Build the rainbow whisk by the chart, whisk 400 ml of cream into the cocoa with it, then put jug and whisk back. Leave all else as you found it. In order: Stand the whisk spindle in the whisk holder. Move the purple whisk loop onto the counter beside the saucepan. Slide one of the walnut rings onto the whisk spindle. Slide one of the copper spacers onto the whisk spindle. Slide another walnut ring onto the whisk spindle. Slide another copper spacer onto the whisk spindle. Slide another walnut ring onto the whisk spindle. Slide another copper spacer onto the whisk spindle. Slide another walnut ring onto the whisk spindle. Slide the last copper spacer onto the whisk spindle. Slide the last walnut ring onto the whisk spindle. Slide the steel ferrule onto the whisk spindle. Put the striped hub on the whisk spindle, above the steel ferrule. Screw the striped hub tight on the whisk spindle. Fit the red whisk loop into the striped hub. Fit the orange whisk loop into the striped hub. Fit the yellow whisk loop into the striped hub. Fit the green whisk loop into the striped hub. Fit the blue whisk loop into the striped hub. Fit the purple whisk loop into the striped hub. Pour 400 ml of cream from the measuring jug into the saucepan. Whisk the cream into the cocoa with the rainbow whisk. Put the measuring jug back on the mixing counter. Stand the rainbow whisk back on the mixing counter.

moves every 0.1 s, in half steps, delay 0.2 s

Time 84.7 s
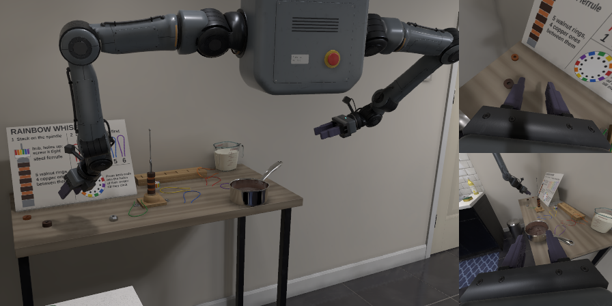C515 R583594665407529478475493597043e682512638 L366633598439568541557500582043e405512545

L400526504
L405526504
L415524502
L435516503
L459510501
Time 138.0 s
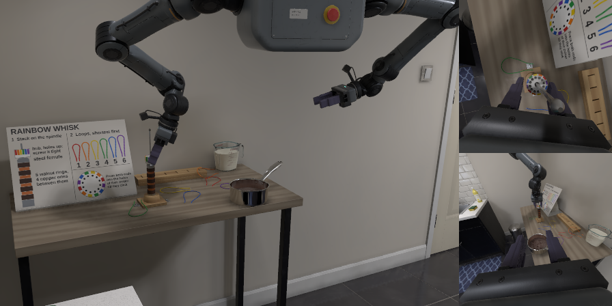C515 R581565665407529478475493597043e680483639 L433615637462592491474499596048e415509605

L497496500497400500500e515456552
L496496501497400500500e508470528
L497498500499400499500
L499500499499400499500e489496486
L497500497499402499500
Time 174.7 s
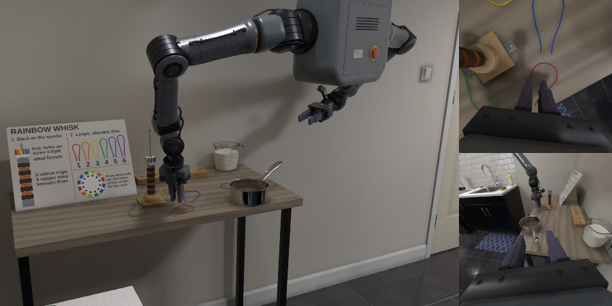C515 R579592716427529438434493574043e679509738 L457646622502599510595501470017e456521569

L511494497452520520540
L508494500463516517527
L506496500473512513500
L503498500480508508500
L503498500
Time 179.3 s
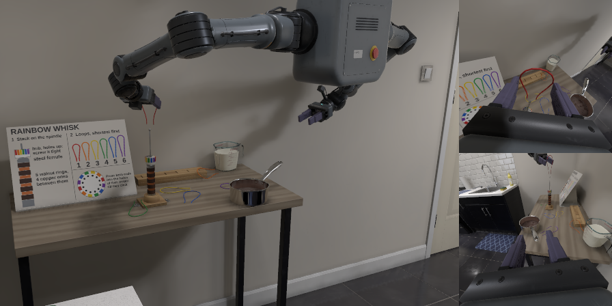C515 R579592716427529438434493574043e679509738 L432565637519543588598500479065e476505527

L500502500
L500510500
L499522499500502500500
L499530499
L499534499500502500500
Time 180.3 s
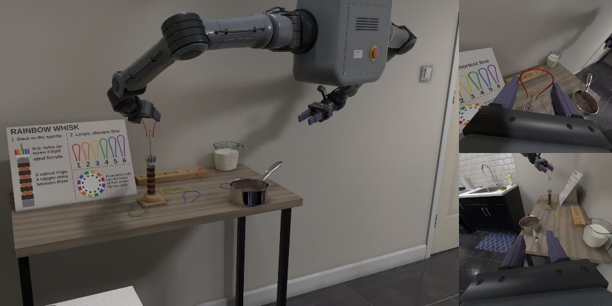C515 R579592716427529438434493574043e679509738 L431579636521543588597500477065e471507533

L501550499
L500532500
L500514500
L499502499
hold
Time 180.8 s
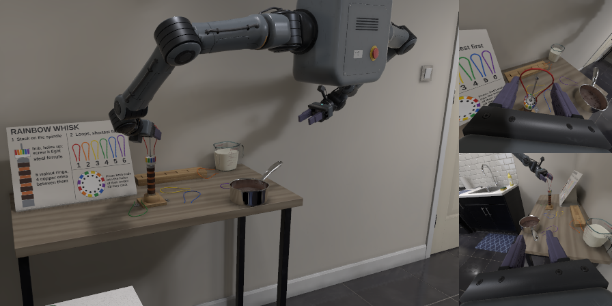C515 R579592716427529438434493574043e679509738 L432592636521543588597500477065e467509538

hold
hold
L501506501499498501500
L500510503
L500514500
L500514500
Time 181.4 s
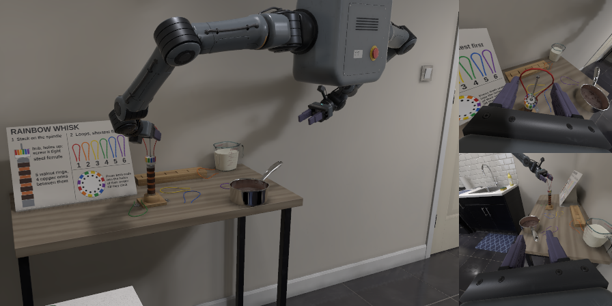C515 R579592716427529438434493574043e679509738 L431593636520543588598501478065e467509538

L500510500
hold
L500500500
hold
hold
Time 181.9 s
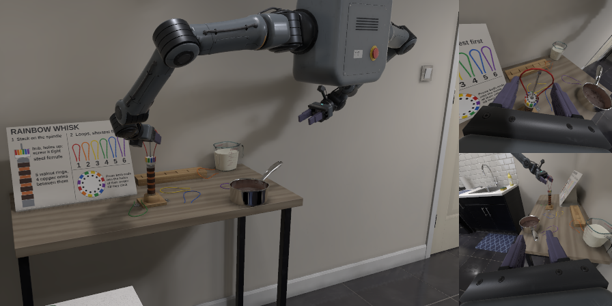C515 R579592716427529438434493574043e679509738 L431595636520543588598501478065e466510540

L500500500500500500510
hold
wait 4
L500498500
L501486507500498500500
L503472517
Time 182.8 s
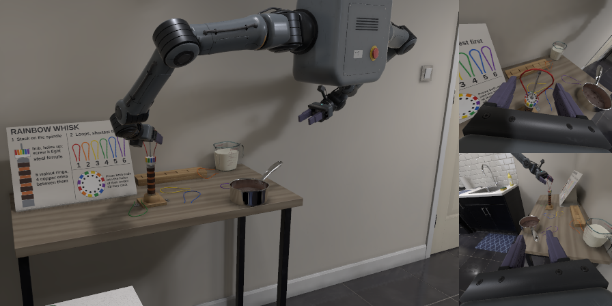C515 R579592716427529438434493574043e679509738 L431595636520543588598501478075e466510539

L504468518501498499500
L501472516
L503484508
hold
L500500500
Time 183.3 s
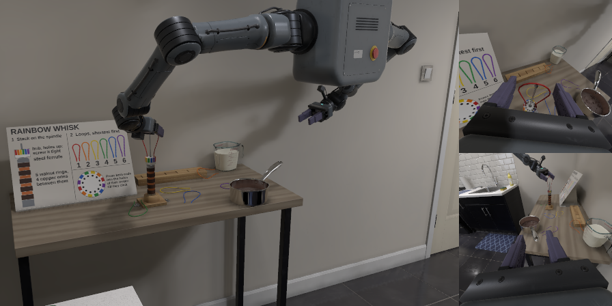C515 R579592716427529438434493574043e679509738 L432589640518543589598500480075e468508537

L500500500500500500478
hold
hold
L500500500
hold
hold
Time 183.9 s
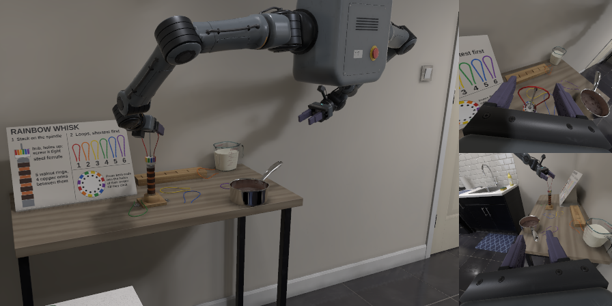C515 R579592716427529438434493574043e679509738 L432588640518543589598500480067e468508537

hold
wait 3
L500508500
L500516500
L501524499
L503530497
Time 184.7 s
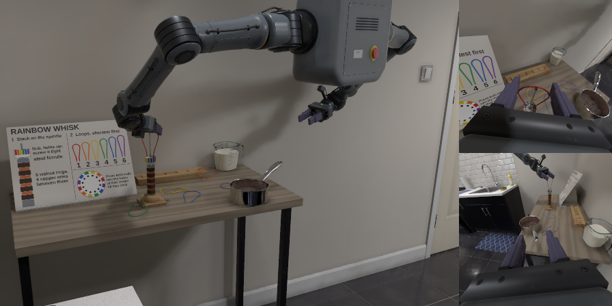C515 R579592716427529438434493574043e679509738 L432588640519542589598500479062e467509538

L504532496
L504528496
L506518494
L507508493
L507496496
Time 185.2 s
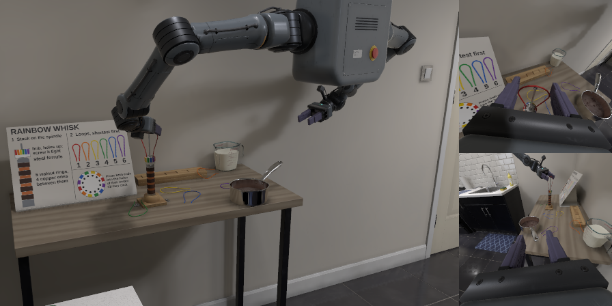C515 R578592716427529438434493574043e679509738 L431589641518541590598501480062e467509538

L504488499
L500486500
hold
hold
hold
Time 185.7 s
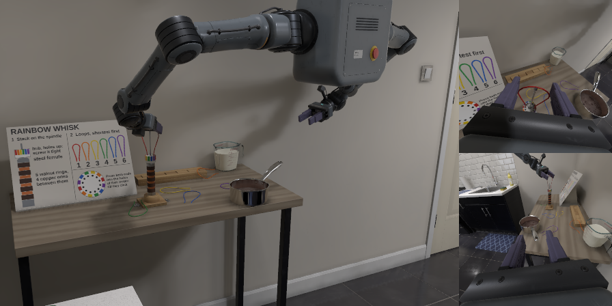C515 R579592716427529438434493574043e679509738 L432587640518543588598500480062e468508537

L499504501
L499510501500500500518
L500510500
hold
hold
hold
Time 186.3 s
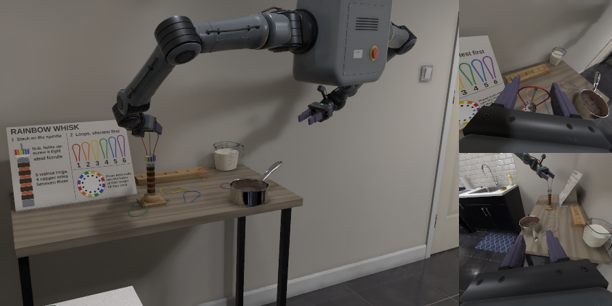C515 R579592716427529438434493574043e679509738 L432588640518543589598500480062e468509537

hold
hold
hold
hold
hold
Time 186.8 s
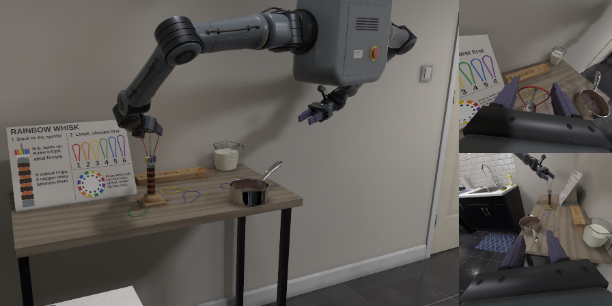C515 R579592716427529438434493574043e679509738 L432589640518543589598500480078e468509537

L499498493
L492488463
L488476436499496499500
L497462455492484494500
L516452499482470490500
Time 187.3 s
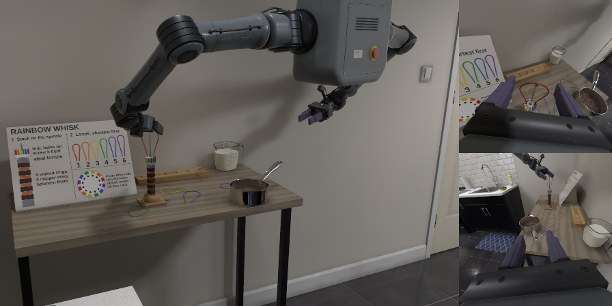C515 R579592716427529438434493574043e679509738 L431586633517543589598500481080e471507532

L529450550475460486500
L541452581470454481500
L546458595469448480500
L549468598470446479500
L550486599473446476500e420492596
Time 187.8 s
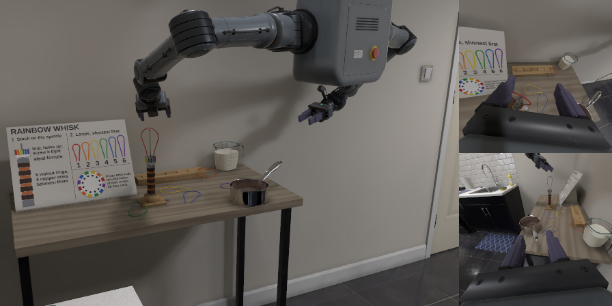C515 R579592716427529438434493574043e679509738 L439573646492563577596485522080e476504528

Re497498503 L549504598476446473500e410480631
L543516586482452473500e422478640
L539526574487458476500e443484633
L541542572490458473500e455492637
L545554579492456472460
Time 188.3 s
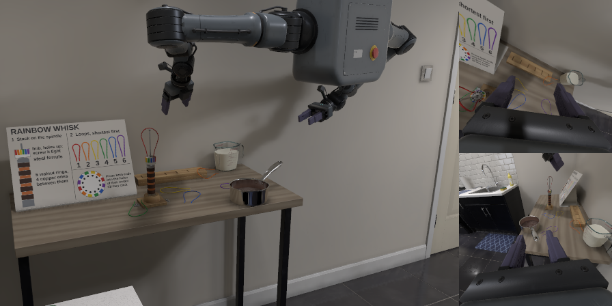C515 R579592716427529438434493574043e679509738 L452575671478580556570474566080e456500560

L546568581494456472460
L546578581499458470460
L545588577502460470500
L542590574504460473463
L541594569504462476500e521560584
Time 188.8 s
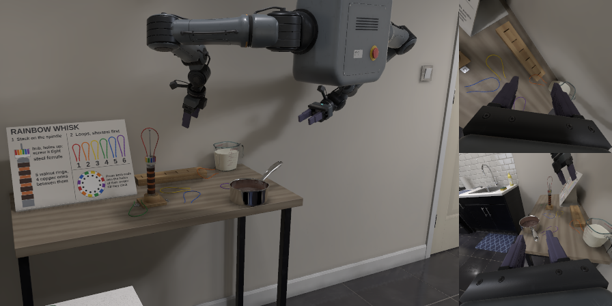C515 R579592716427529438434493574043e679509738 L465594693482588544529462588053e452508597

L538598567506466477500e528566574
L535600564510466479500e534576560
L534602562510466479500e539576554
L532600561510468479500e546574553
L529592558510470482500
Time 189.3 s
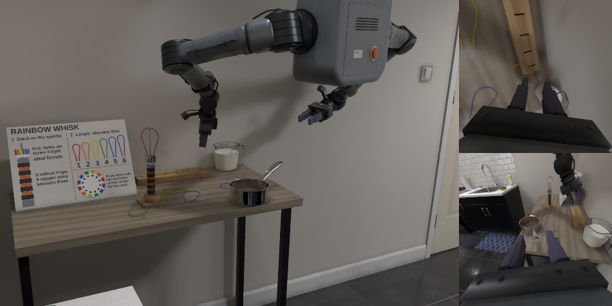C515 R579592716427529438434493574043e679509738 L476622712487589543489455589030e461527617

L522572545509476486500
L513548530506484489500
L503524514
hold
hold
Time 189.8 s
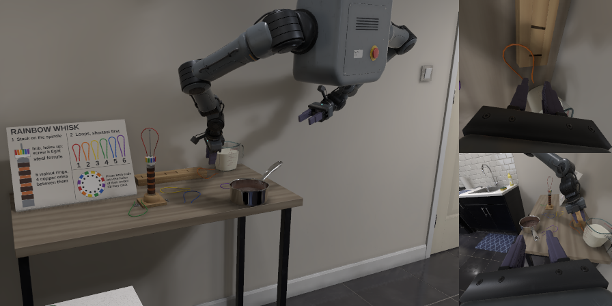C515 R579592716427529438434493574043e679509738 L482639723490588546467453582030e472541626

hold
hold
hold
L499518504503498500488
L499536510
L500538508
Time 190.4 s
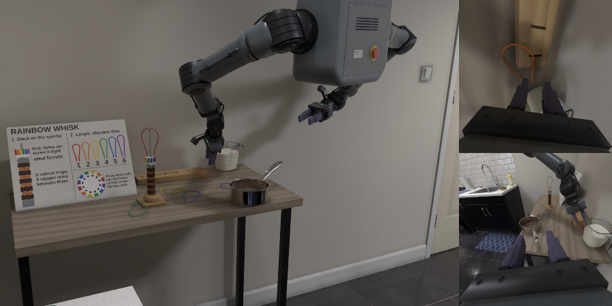C515 R579592716427529438434493574043e679509738 L481639723489588547467453582030e473542626

L499528510503500500500
L497524506
L499520504
L500512503
hold
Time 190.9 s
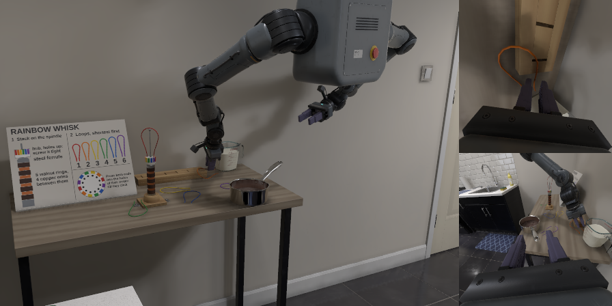C515 R579592716427529438434493574043e679509738 L481648725489587548467451581018e478546629

hold
L500500500500500500482
hold
hold
hold
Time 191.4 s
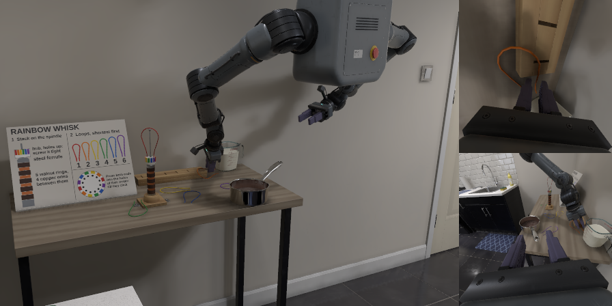C515 R579592716427529438434493574043e679509738 L481649725489587548467451581018e478546629

hold
hold
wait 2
L510472487
L517448472497498497500
L507456459494492489500e463474469
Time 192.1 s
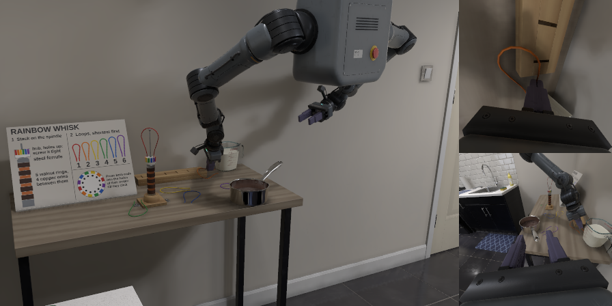C515 R579592716427529438434493574043e679509738 L481648725489587548467451581001e476545628

L496478453489484477500
L483502446485476465500
L475520440482472456500
L471526439483472455500
L473520448487472456500
